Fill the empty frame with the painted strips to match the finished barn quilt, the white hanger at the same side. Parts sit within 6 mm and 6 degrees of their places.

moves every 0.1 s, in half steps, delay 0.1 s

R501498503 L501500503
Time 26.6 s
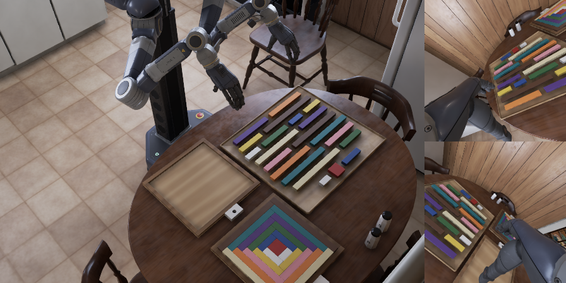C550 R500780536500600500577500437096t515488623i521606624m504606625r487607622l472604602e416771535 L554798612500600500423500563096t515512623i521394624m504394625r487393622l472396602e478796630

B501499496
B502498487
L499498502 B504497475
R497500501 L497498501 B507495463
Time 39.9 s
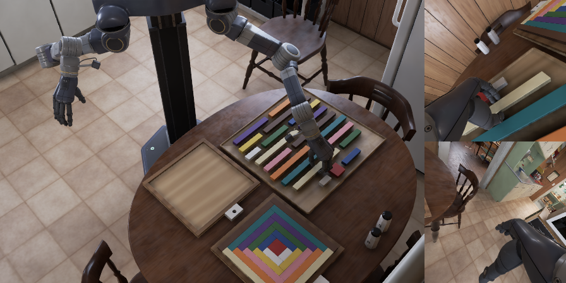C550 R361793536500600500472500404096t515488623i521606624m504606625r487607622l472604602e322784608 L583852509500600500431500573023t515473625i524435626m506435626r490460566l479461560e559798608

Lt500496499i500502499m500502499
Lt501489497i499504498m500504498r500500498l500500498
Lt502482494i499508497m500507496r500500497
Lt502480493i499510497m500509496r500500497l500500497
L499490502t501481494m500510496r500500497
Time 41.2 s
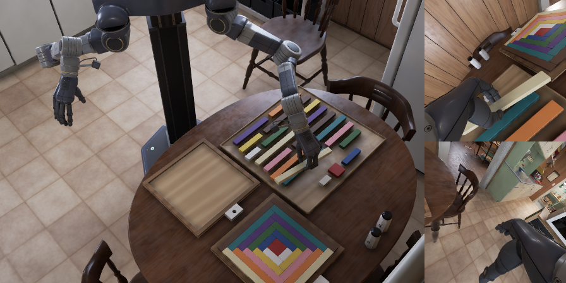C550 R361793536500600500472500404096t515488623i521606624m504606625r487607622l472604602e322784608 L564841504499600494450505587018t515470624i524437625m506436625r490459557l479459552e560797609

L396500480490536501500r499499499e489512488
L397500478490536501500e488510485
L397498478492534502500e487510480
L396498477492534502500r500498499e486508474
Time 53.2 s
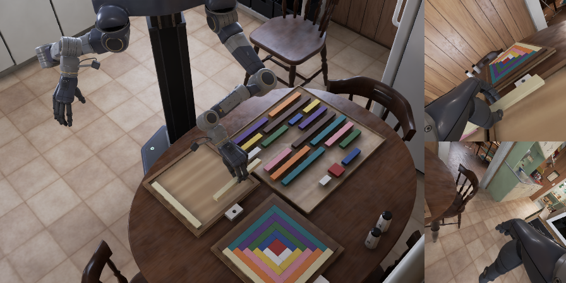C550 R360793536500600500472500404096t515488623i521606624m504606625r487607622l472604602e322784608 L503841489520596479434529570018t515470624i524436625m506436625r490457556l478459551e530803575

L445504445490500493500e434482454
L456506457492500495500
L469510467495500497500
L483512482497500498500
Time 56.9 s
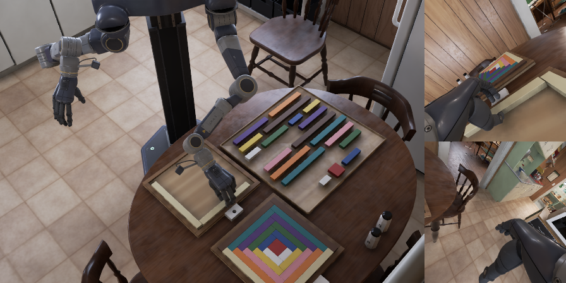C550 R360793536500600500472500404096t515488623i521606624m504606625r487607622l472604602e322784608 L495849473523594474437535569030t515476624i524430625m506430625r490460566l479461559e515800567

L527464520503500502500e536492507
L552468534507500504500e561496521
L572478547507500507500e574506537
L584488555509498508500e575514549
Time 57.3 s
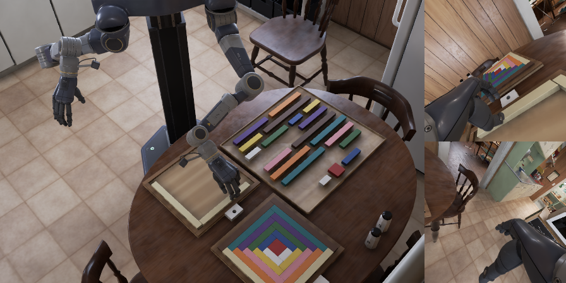C550 R360793536500600500472500404096t515488623i521606624m504606625r487607622l472604602e322784608 L502842479521595476436532570032t515476624i524430625m506429625r490460566l479461559e528800572

L587496557511498509500e570516558
L587498557511500509500e565514562
L586500559511500509500e560512566
L587500557511500509500e554510567
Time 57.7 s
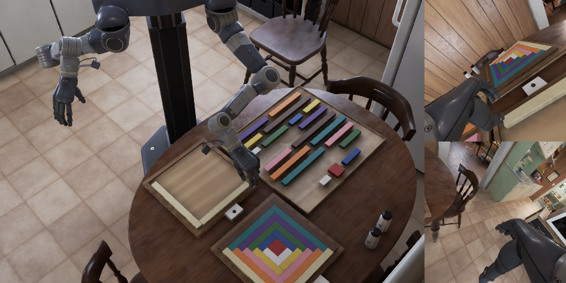C550 R360793536500600500472500404096t515488623i521606624m504606625r487607622l472604602e322784609 L520841491514598484434522572032t515476624i524430625m506429625r490460566l479461559e542804586

L587500557511500509500e548506565
L587498557511498509500e543504566
L587498557509498508500e536502565
L585498556509500508500e533500562
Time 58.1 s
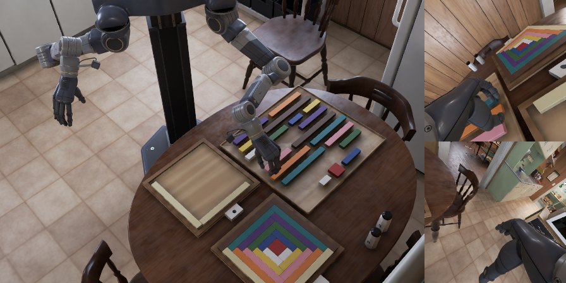C550 R360793536500600500472500404096t515488623i521606624m504606625r487607622l472604602e322784609 L539841504507599491432511573032t515476624i524430625m506429625r490460566l479461559e552805601

L577502551509500508500e526498555
L569504545507500507500
L555506536507500504500
L542510527505498503500
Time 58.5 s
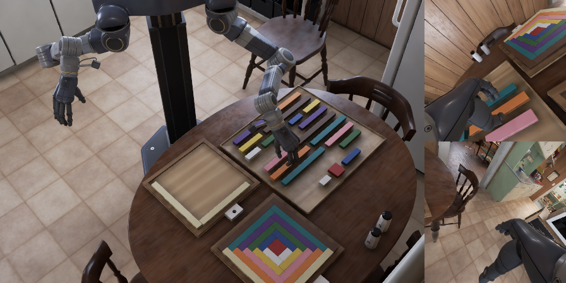C550 R361793536500600500472500404096t515488623i521606624m504606625r487607622l472604602e322784608 L555842515502600497432503573032t515476624i524430625m506429625r490460566l479461559e556805612

L527512518503498502500
L512510510502500501500
L504506505
hold
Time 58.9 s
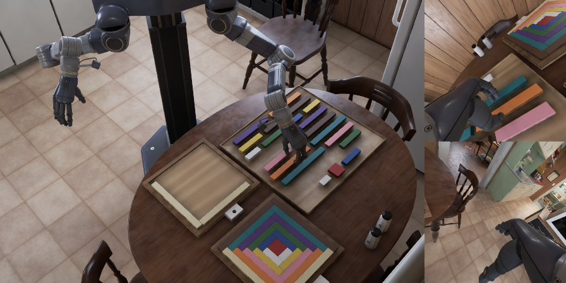C550 R361793536500600500472500404096t515488623i521606624m504606625r487607622l472604602e322784608 L560844518500600499432501573032t515476624i524430625m506429625r490460566l479461559e556806615

hold
hold
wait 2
L497498501
hold
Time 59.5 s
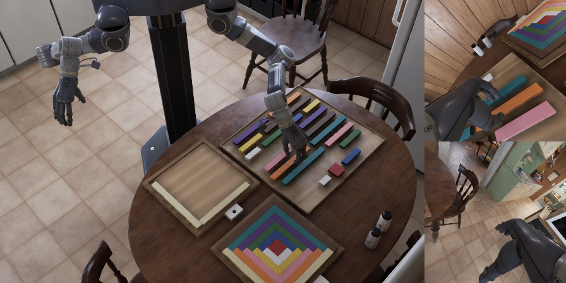C550 R361793536500600500472500404096t515488623i521606624m504606625r487607622l472604602e322784608 L560845518500600499432501573032t515476624i524430625m506429625r490460566l479461559e556806615

hold
hold
L499514502502500501500
L499528502
L499532502e496508502
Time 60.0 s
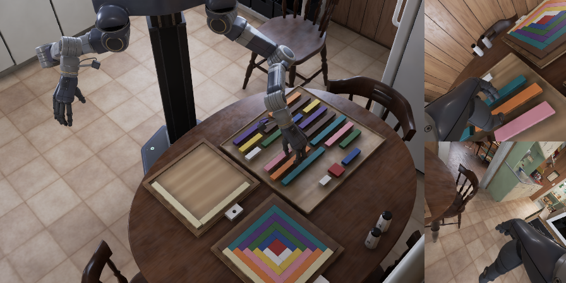C550 R361793536500600500472500404096t515488623i521606624m504606625r487607622l472604602e322784608 L559847518500600500432500573032t515476624i524430625m506429625r490460566l479461559e555807614

L501526503t500496500i500503500m500504500
L501516503i500504500m500505500
L501510503t500496500i500504500m500505500
Lt500496500i500504500m500505500
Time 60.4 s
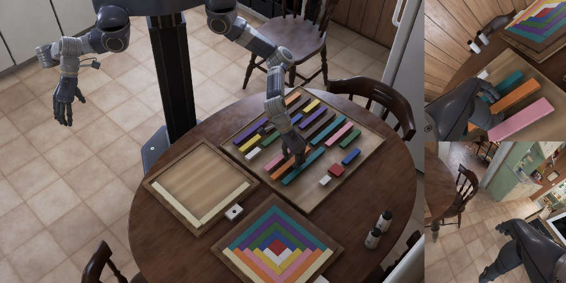C550 R361793536500600500472500404096t515488623i521606624m504606625r487607622l472604602e322784608 L559852518500600500432500573025t515473624i524433625m506433625r490460566l479461559e555808615

Li500504500m500504500
Lt500500499i499500500m500501500
Lt500493498i499502499m500503498r500500499l500500499
Lt501485496i499505498m500506497r500500497l500500497
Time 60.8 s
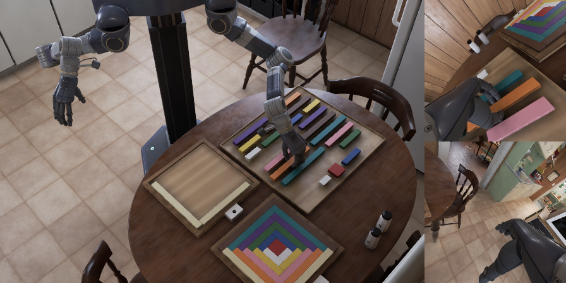C550 R361793536500600500472500404096t515488623i521606624m504606625r487607622l472604602e322784608 L559852518500600500432500573022t515472624i524435625m506436626r490460566l479461559e555808615

L499490502t502481494i499508497m500509496l501500497
L497478501i499508498r500500497
L489460498497504501500i499509498r500500497l501499498
L477450495497510501500t501483495l500500498
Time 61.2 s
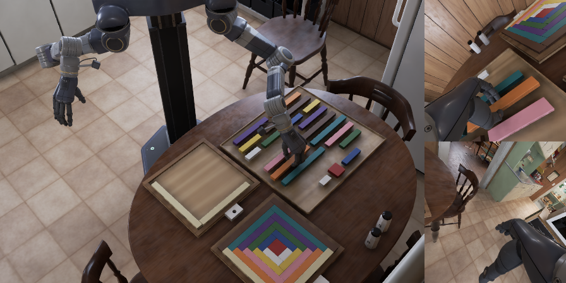C550 R361793536500600500472500404096t515488623i521606624m504606625r487607622l472604602e322784608 L559849518500600500432500573019t516469623i523435625m507436625r490460562l479461556e555807615

L455458485496520499500m499510496r500500497l500500498e508484488
L432472477493530500500l500500498e503492488
L421486474490534501500r500499497l500499498e497502491
L418494475490534501500e493504488
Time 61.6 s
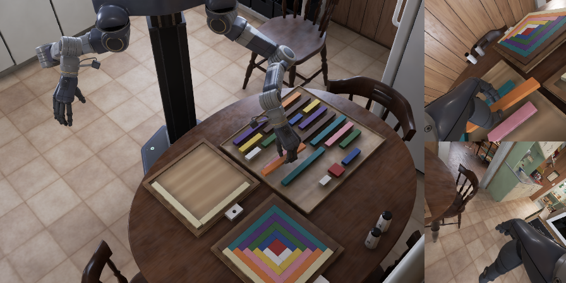C550 R361793536500600500472500404096t515488623i521606624m504606625r487607622l472604602e322784608 L548841513499600496446503584019t515470624i523436625m506437625r491460559l479460554e556805612

L420498476490534501500e493504486
L421500474490536501500r499499499l500499499e491504485
L419498473490536501500e492502480
L421498474490534501500e491500477
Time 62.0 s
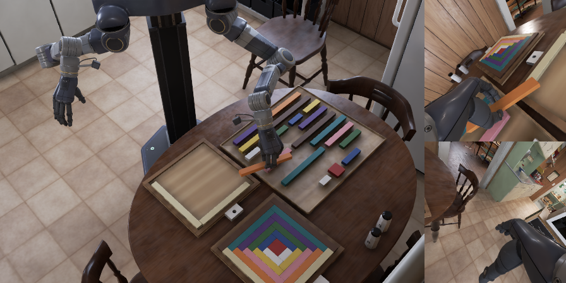C550 R361793536500600500472500404096t515488623i521606624m504606625r487607622l472604602e322784608 L530841507497599489470510595019t515470624i523436625m506437625r490459557l478459552e554806609

L421500474492534502500r500499499l500499499e490500475
L422498473492534502500e490498472
L422498473490536501500e491494470
L421498474490536501500e490492467
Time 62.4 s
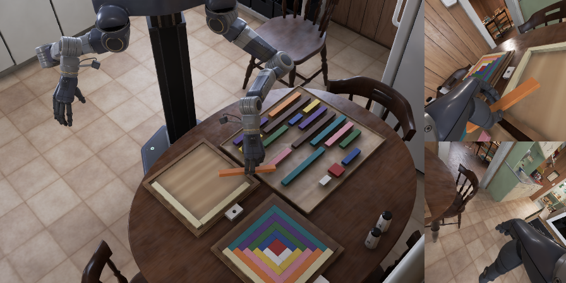C550 R360793536500600500472500404096t515488623i521606624m504606625r487607622l472604602e322784608 L512841500493598484495516599019t515470624i523436625m506437625r490458556l478458551e552805602

L421498474489534502500e490490465
L421498474489534502500
L423498476490534501500
L424498474490534501500
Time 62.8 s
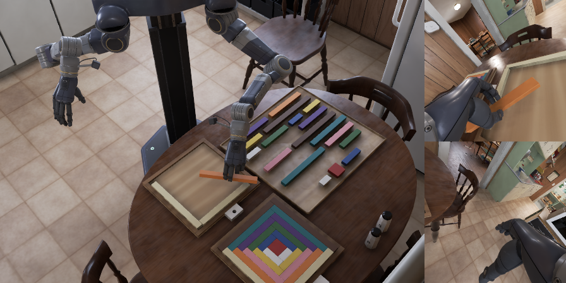C550 R360793536500600500472500404096t515488623i521606624m504606625r487607622l472604602e322784608 L494841494488597479522523595019t515470624i523436625m506437625r490458556l478458551e549803594

L422498473490534501500
L422498473490536501500e476474449
L421500474490536501500e472474448
L424498474489534502500
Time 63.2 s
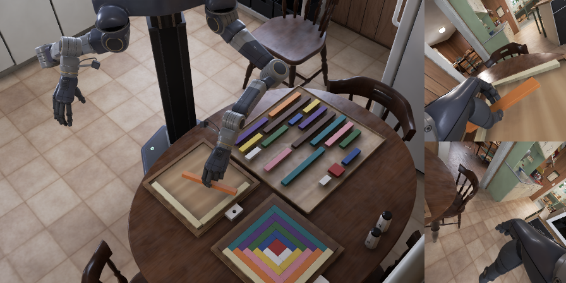C550 R360793536500600500472500404096t515488623i521606624m504606625r487607622l472604602e322784608 L477841487482595477546529584019t515470624i523436625m506437625r490458556l478458551e544798583

L429500477492530502500
L437502480492528502500
L449508483493524500500
L462512489494518501500
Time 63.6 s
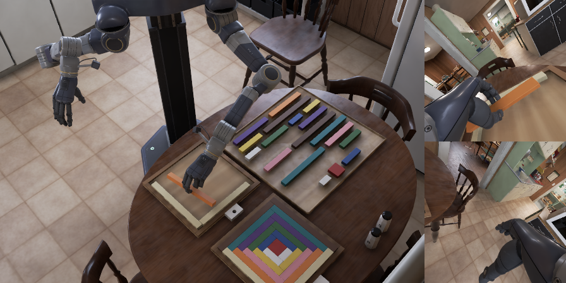C550 R360793536500600500472500404096t515488623i521606624m504606625r487607622l472604602e322784608 L461842482475594476563534570019t515470624i523436625m506437625r490458556l478458551e534799575

L477510495494510501500m500508497r500499500
L489510498497506501500
L497506501
hold
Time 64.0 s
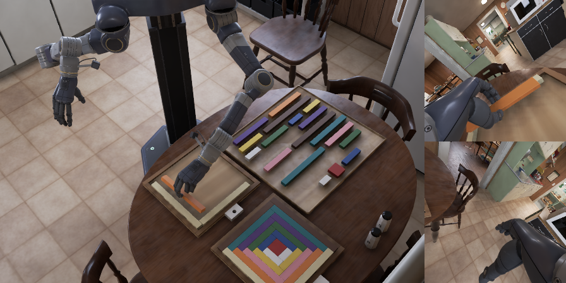C550 R360793536500600500472500404096t515488623i521606624m504606625r487607622l472604602e322784608 L456844480473593476568536564019t515470624i523436625m506436625r490457556l478458551e530801573

hold
hold
hold
L503498502
hold
L503498502
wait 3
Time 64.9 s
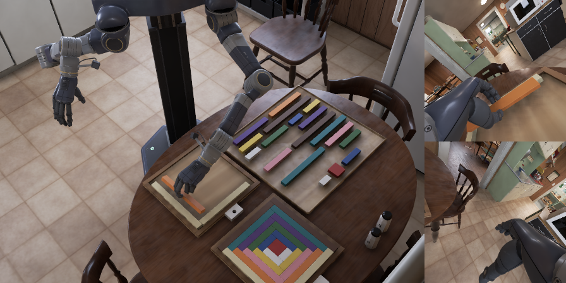C550 R360793536500600500472500404096t515488623i521606624m504606625r487607622l472604602e322784608 L457845480473593476568536564019t515470624i523436625m506436625r490457556l478458551e530801574

L497510501499502497500
L496522499
L497524498
L498518496500502500500t501487496i499507498m500507497
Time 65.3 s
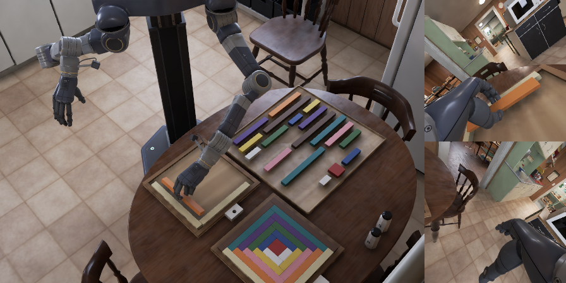C550 R360793536500600500472500404096t515488623i521606624m504606625r487607622l472604602e322784608 L456849479474594476569535563019t515470624i523436625m506436625r490457556l478458551e527802573

L499510497t500495499i500502499m500502499
L501506498t500501500i500499500m500499500
Lt500502500i500498500m500498500
Lt500503500i500497500m500497500
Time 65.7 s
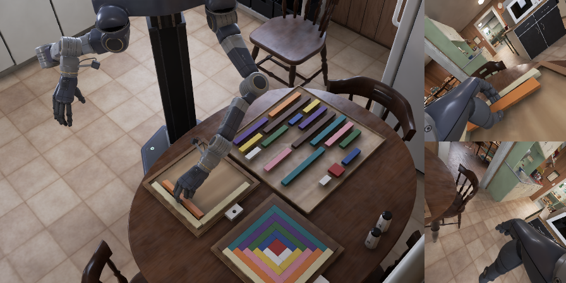C550 R360793536500600500472500404096t515488623i521606624m504606625r487607622l472604602e322784608 L456851479474594476570535563022t515472624i524435625m507435625r490457556l478458551e525803573

hold
Lm500498500r500502503l501502502
Lt500501500i500499500r500503504l500501502
L495498497t500501500m500499500r500502507l501502506
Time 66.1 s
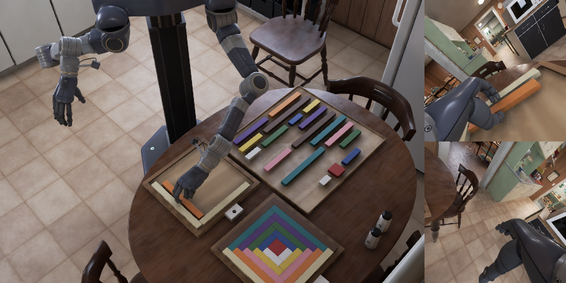C550 R360793536500600500472500404096t515488623i521606624m504606625r487607622l472604602e322784608 L456851479474594476570535563027t515474624i524432625m507432625r490459559l478459553e525803573

L490498493l500501504
L490498493r500500504e489490488
L492498495r500500502l500500502
Lr500500502
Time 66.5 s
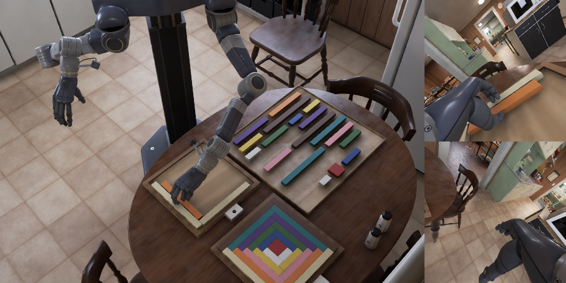C550 R360793536500600500472500404096t515488623i521606624m504606625r487607622l472604602e322784608 L454850477474594476570535563028t515475624i524432625m507432625r490460564l478461557e523802571

hold
L504492505l501500501
L506488506
L504490505e498510506
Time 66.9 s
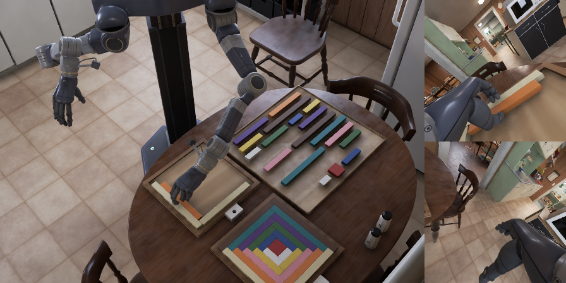C550 R360793536500600500472500404096t515488623i521606624m504606625r487607622l472604602e322784608 L454849477474594476570535563028t515475624i524432625m507432625r490460566l479461559e524801571

Ll500500501e485524512
Le478530512
Le475528512
Le473528511
